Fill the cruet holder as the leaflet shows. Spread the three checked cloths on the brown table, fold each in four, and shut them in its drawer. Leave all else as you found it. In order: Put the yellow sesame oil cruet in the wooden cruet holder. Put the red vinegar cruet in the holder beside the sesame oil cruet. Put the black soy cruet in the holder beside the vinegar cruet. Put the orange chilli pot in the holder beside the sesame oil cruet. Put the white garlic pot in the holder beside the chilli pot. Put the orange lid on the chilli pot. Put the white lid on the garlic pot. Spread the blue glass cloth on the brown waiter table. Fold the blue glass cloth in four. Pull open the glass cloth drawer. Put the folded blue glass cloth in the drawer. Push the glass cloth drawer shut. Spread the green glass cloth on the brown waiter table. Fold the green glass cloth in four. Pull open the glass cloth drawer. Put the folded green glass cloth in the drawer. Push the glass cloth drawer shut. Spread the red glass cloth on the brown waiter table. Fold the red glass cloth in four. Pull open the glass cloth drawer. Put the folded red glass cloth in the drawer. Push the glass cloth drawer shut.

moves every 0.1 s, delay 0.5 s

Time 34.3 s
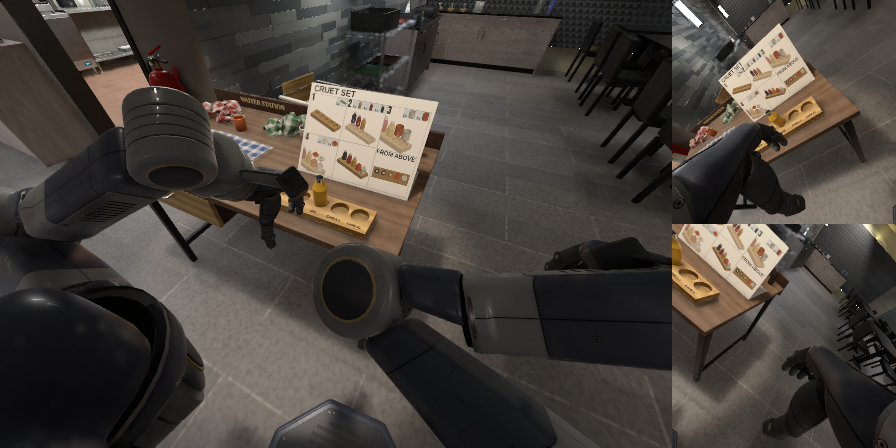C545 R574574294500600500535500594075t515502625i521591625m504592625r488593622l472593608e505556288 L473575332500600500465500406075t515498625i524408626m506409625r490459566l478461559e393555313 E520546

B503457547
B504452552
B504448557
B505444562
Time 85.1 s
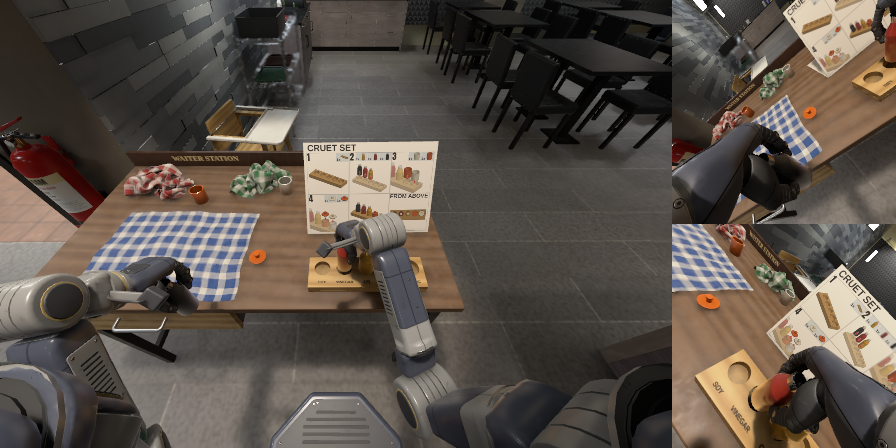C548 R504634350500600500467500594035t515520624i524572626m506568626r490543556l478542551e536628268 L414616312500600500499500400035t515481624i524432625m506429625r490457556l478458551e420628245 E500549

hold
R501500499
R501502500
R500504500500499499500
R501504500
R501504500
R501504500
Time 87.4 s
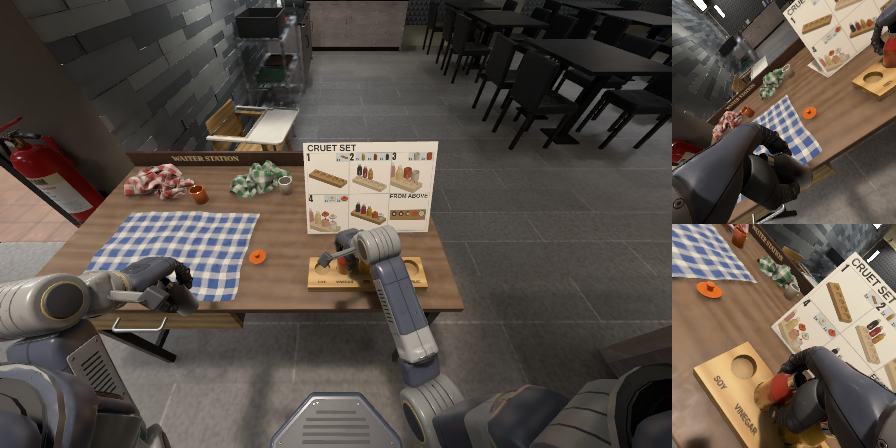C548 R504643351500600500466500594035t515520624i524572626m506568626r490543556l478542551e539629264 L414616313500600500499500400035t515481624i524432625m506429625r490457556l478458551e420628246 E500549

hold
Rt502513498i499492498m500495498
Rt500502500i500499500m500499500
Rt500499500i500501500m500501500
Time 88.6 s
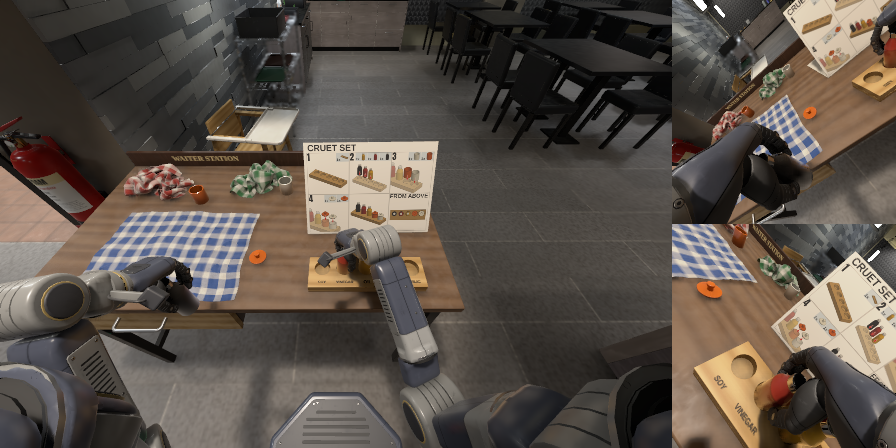C548 R504643351501600500466500594043t515516625i524575626m506572626r490543556l478542551e539629264 L414616313500600500499500400035t515481624i524432625m506429625r490457556l478458551e420628245 E500549

Rr500498503l500499504
Rr500499503
hold
Rr500501501
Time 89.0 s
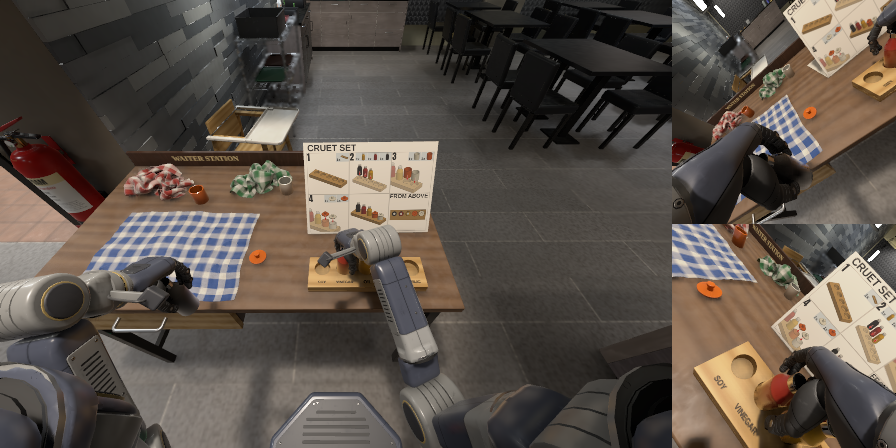C548 R504643351501600500466500594065t515507625i524586626m506587626r490541561l478540555e539629264 L414616313500600500499500400035t515481624i524432625m506429625r490457556l478458551e420628245 E500549

R501497499r500501501
R501490499r500501501 L503499499
R501481499 L505499499
R500471499r500500501 L507500500
R501464499 L508500500
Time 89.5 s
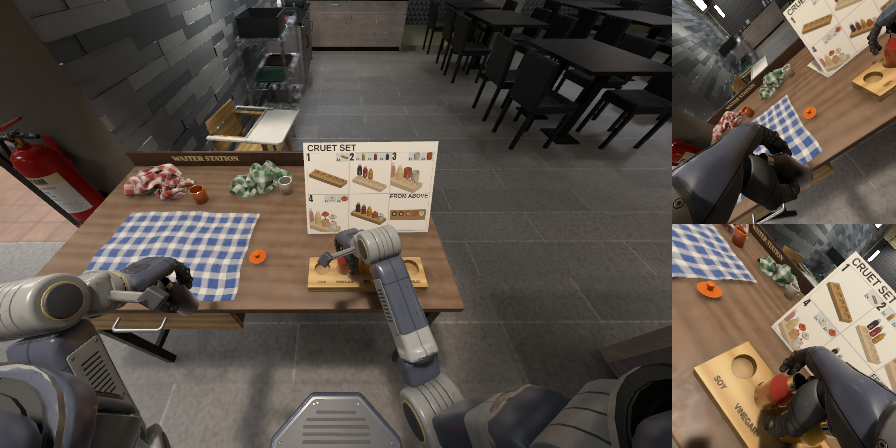C548 R504643351501600500466500594066t515506625i524586626m506587626r490539565l478539560e539629264 L414616313500600500499500400035t515481624i524432625m506429625r490457556l478458551e420628245 E500549

R504460497 L509500500
R509462493500501500500 L510500500
R517471488500503500500 L511500500
R526482482500506500500 L511500500
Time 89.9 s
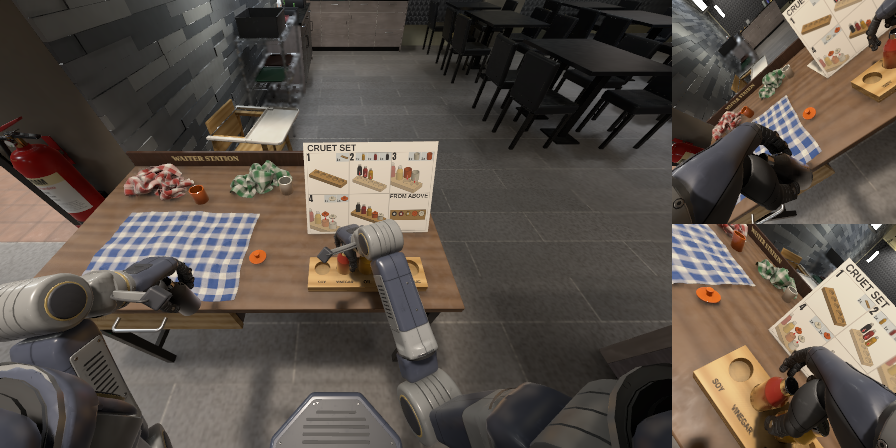C548 R504637351501600500466500594066t515506625i524586626m506587626r490540566l478539560e538629266 L415616313500600500499500400035t515481624i524432625m506429625r490457556l478458551e420628246 E500549

R534491477500507500500 L511500500
R539496474499508500500 L511500500
R540498473499508500500 L511500501
R540499473500508500500 L510500501
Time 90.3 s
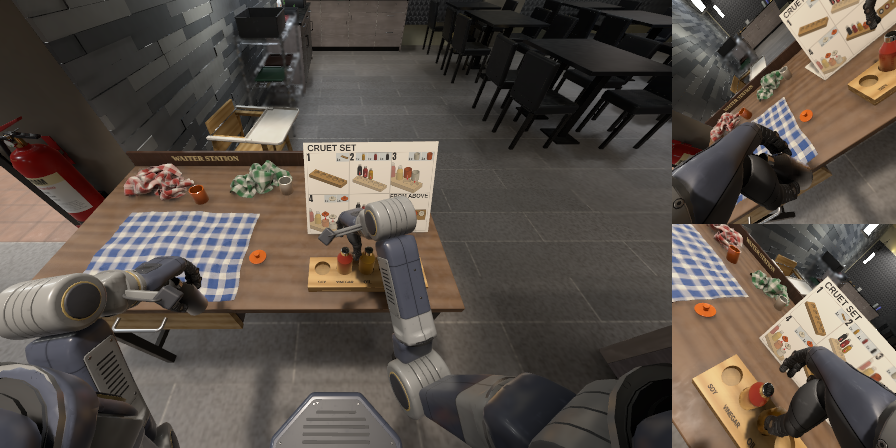C548 R506621349500600500467500594066t515506625i524586626m506587626r490540566l478539560e534625274 L419617313500600500499500400035t515481624i524432625m506429625r490457556l478458551e422629246 E500549

R540499472500508500500 L510501500
R540498472499508500500 L510501500
R540498473499508500500 L510500500
R538499474500508500500 L509500501501500500500
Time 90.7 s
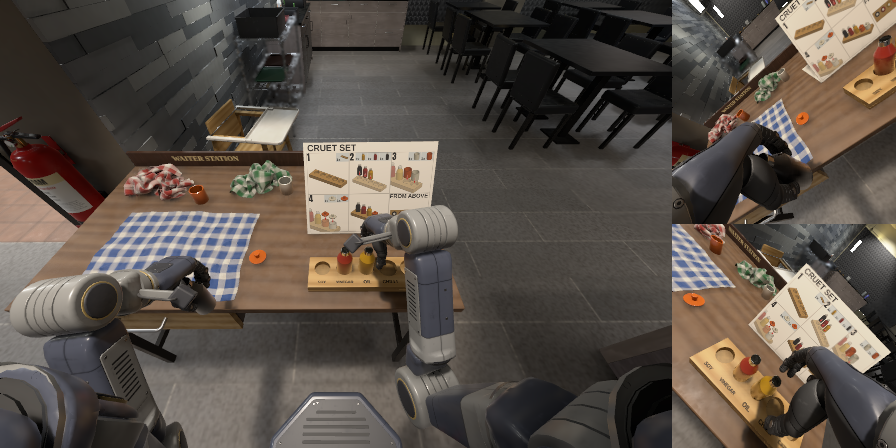C548 R519617340500600500476500597066t515506625i524586626m506587626r490540566l478539560e537627271 L423617314500600500499500400035t515481624i524432625m506429625r490457556l478458551e425629246 E500549

R533499477500507500500 L508500500
R526499481499505500500 L506500500
R518499487499503499500 L504500500
R510499493500502499500 L502500500
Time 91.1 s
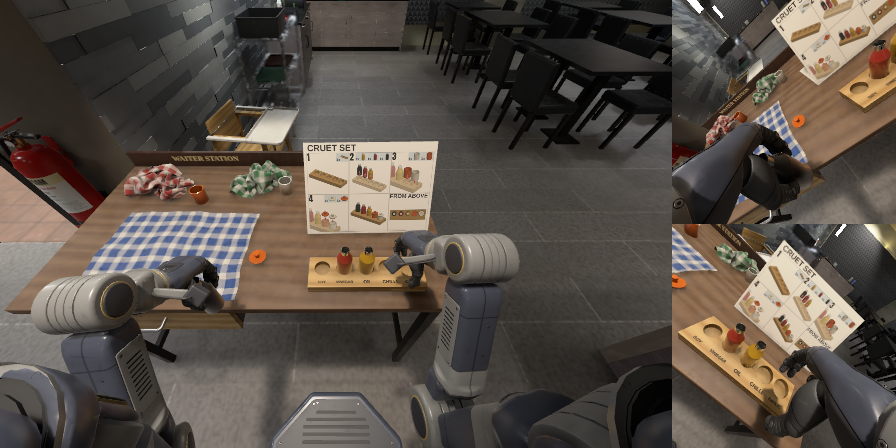C548 R538616327500600500490500600066t515506625i524586626m506587626r490540566l478539560e542630262 L427618314500600499499499400035t515481624i524432625m506429625r490457556l478458551e427630247 E500549

R504500497
hold
L501499498
hold
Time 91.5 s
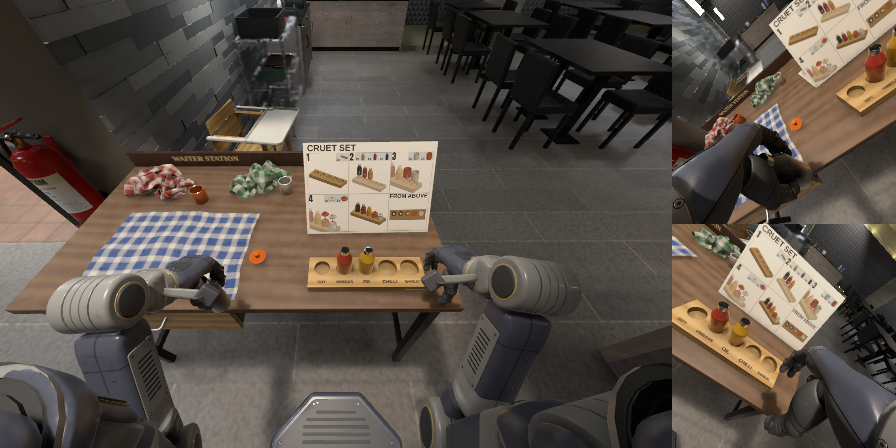C548 R551616318499600500500500600066t515506625i524586626m506587626r490540566l478539560e544631257 L430618315500600500499500400035t515481624i524432625m506429625r490457556l478458551e430630247 E500549

hold
hold
hold
L499499498
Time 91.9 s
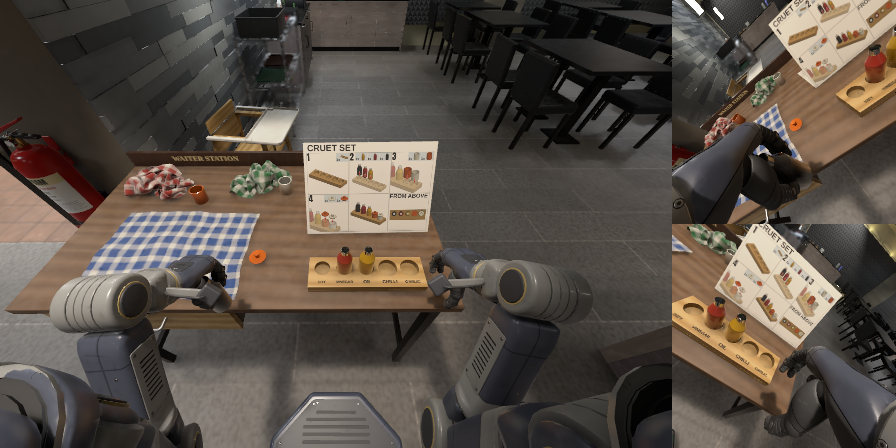C548 R553616317500600500501500600066t515506625i524586626m506587626r490540566l478539560e545631255 L431618315500600500499500400035t515481624i524432625m506429625r490457556l478458551e430630247 E500549

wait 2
L506500503500501500500
R500500499 L513501508500502500500
L521502513500503500500
L528503518500505500500
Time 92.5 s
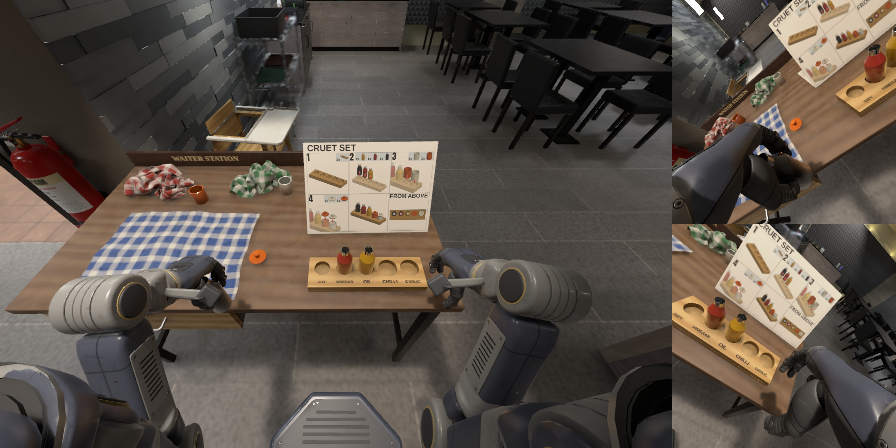C548 R553616317500600500501500600066t515506625i524586626m506587626r490540566l478539560e545631256 L431618315500600500499500400035t515481624i524432625m506429625r490457556l478458551e430630247 E500549

L533503522500506500500e475493519
L536503524500506500500e475491526
L538504524501506500500e480490531
L538504525501507500500
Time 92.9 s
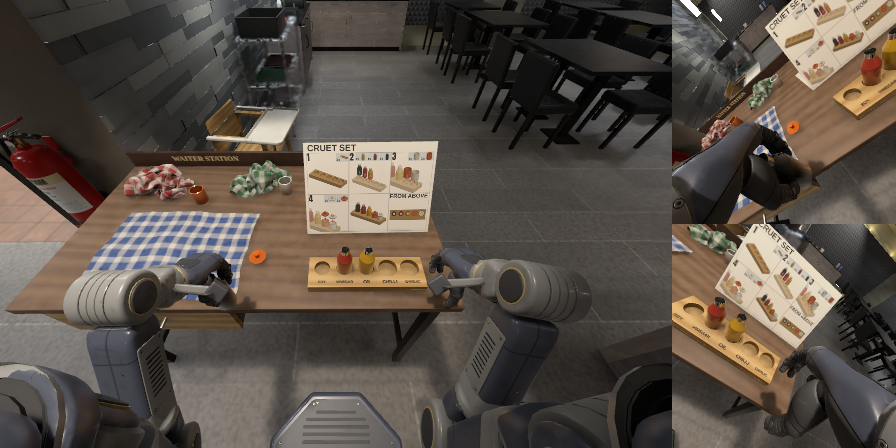C548 R553616317500600500501500600066t515506625i524586626m506587626r490540566l478539560e545631256 L434619317500600500497500400035t515481624i524432625m506429625r490457556l478458551e429630248 E500549

L538504525501507500500
L538503525501506499500
L538503525500506499500
L537504525500507500500
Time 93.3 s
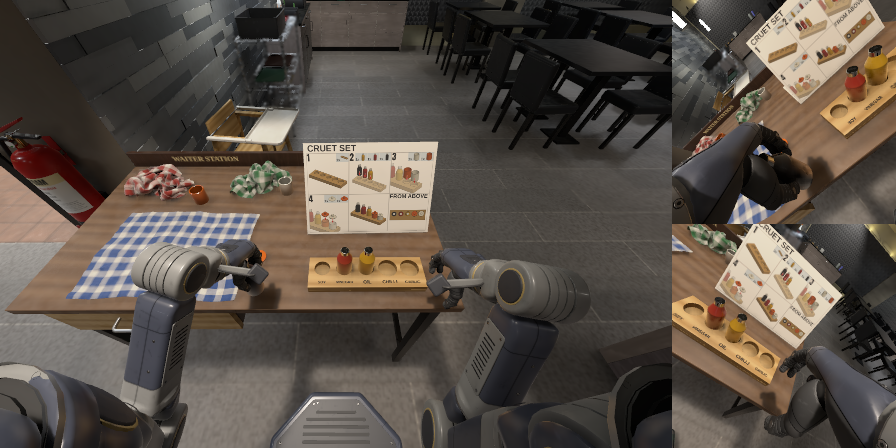C548 R553616317500600500501500600066t515506625i524586626m506587626r490540566l478539560e545631255 L449621327500600499488499401035t515481624i524432625m506429625r490457556l478458551e419627256 E500549

L536508523501506500500
L533513520501505499500e508493520
L527518514e508497511
L520520508e508501503
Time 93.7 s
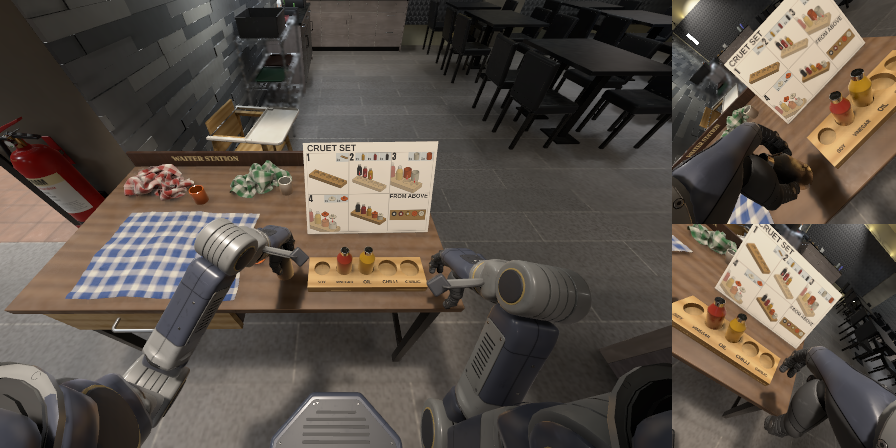C548 R553616317500600500501500600066t515506625i524586626m506587626r490540566l478539560e545631255 L466623339500600500478500402035t515481624i524432625m506429625r490457556l478458551e415622272 E500549

L513516504
L508510502
L504505500
hold
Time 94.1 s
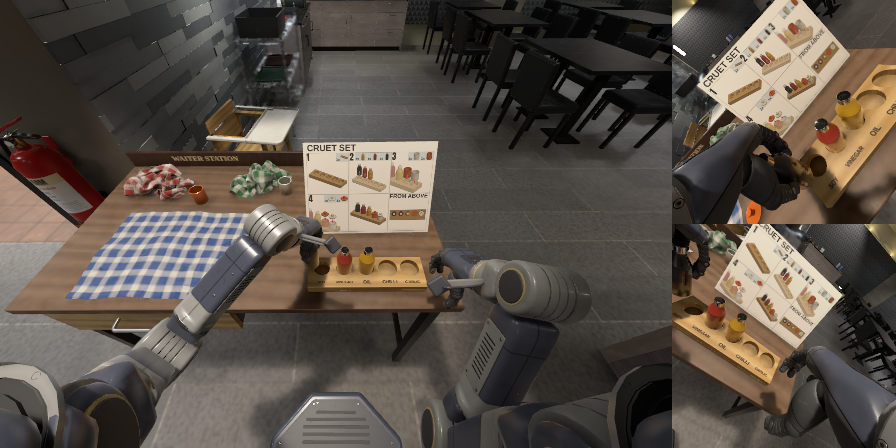C548 R553616316500600500501500600066t515506625i524586626m506587626r490540566l478539560e545631255 L480627347500600499470499405035t515481624i524432625m506429625r490457556l478458551e418618285 E500549

hold
hold
Lm500512495
hold
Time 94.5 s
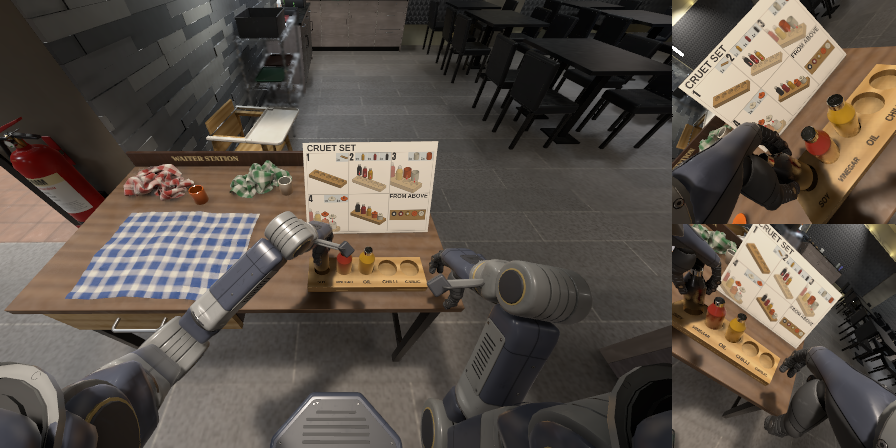C548 R553616316500600500501500600066t515506625i524586626m506587626r490540566l478539560e545631255 L487634350500600500470500405035t515481624i524432625m506429625r490457556l478458551e421618286 E500549

hold
hold
hold
L500500499
L500502499
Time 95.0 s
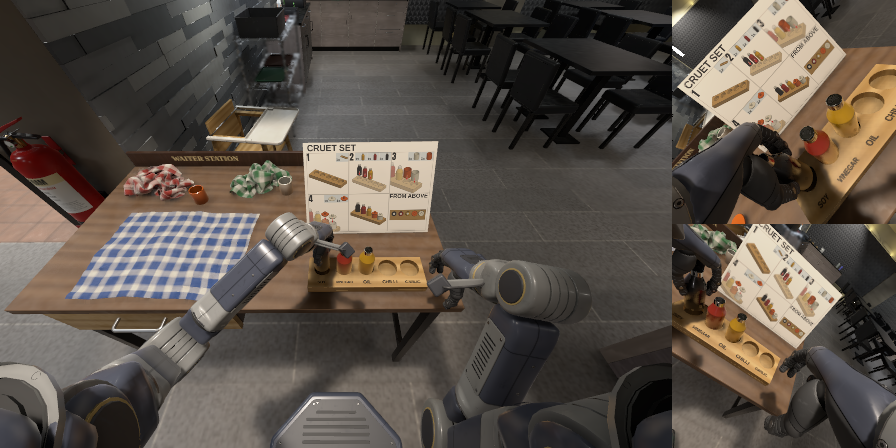C548 R553616316500600500501500600066t515506625i524586626m506587626r490540566l478539560e545631255 L487635350500600500470500405035t515481624i524432625m506429625r490457556l478458551e421618285 E500549

L500504499
L500504499
L500504499
L500505499
L500505499
L500504499
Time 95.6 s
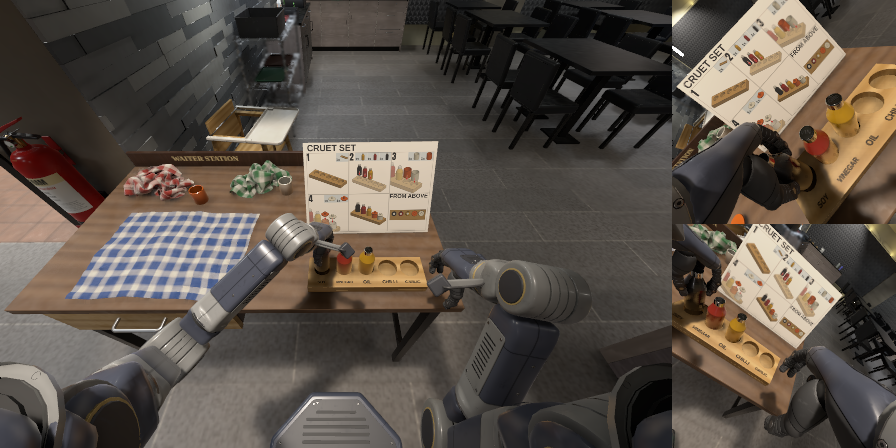C548 R553616316500600500501500600066t515506625i524586626m506587626r490540566l478539560e545631255 L487635350500600500470500405035t515481624i524432625m506429625r490457556l478458551e421619285 E500549

L500504499
L499504499
L499504499
L500504499
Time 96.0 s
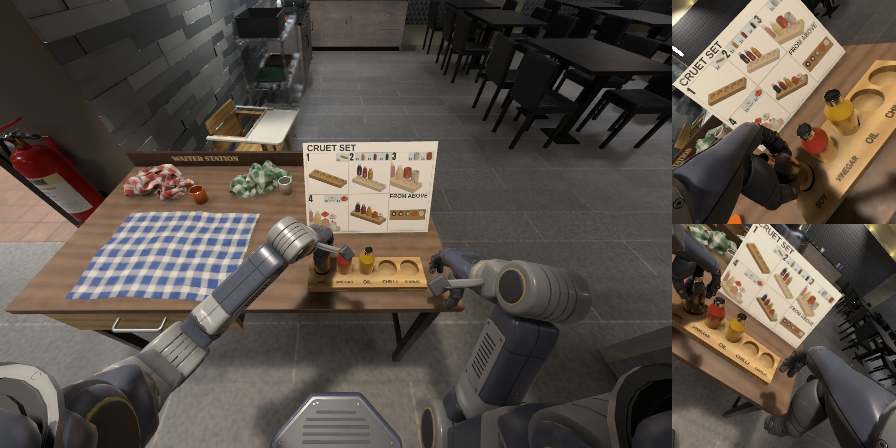C548 R553616317500600500501500600066t515506625i524586626m506587626r490540566l478539560e545631255 L487638350500600500470500405035t515481624i524432625m506429625r490457556l478458551e422620283 E500549

L500505499
L500505499
L500504499
L500504499
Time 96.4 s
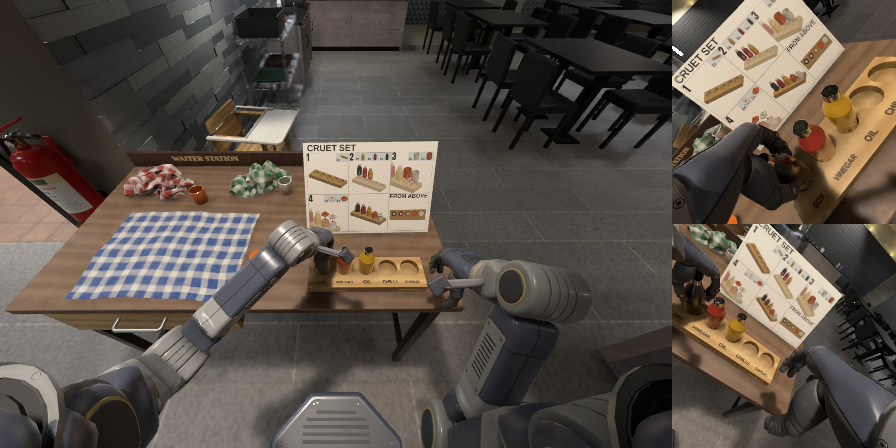C548 R553616317500600500501500600066t515506625i524586626m506587626r490540566l478539560e545631255 L487641350500600500470500405035t515481624i524432625m506429625r490457556l478458551e422621282 E500549

L500499499
hold
hold
hold
